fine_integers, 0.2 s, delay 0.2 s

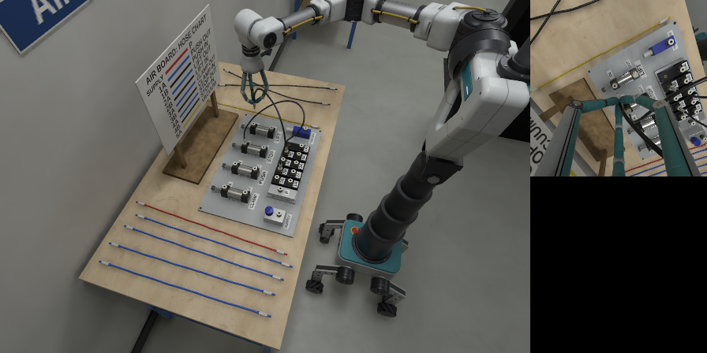R 646 -144 1048, -1 1 -100, -53 85 1, 3, tips 0 -6 200, 8 4 200, -7 5 200. Base. Camera 331 692 1841, 17 -53 -83, -95 -30 -1
64603,-14378,104782,8663,-30127,-128,313,0,-625,19952,821,410,19979,-710,463,20037,0,0,0

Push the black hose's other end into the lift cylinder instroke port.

64948,-14712,98383,8769,-30160,-4,0,0,164,19663,-189,-115,19569,325,-196,19605,0,-9,-1
